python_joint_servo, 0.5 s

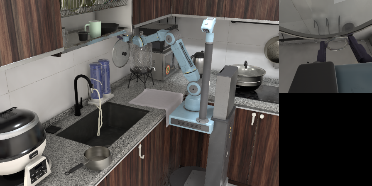R joints -1 25 -16 87 -1 -33 -156, 758 -122 510, 98 -15 12, 15 99 0, 53. Torso joints 580. Base. Camera -553 2134 1032, 42 -83 -37, -89 -46 0
arm.servo_j([-0.015, 0.433, -0.285, 1.516, -0.014, -0.579, -2.725])
arm.gripper.move(0.053)
torso.move(0.580)
base.move(0.000, 0.000, 0.000)

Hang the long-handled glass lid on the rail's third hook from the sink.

arm.servo_j([0.046, 0.623, -0.367, 1.207, -0.140, -0.449, -2.570])
arm.gripper.move(0.044)
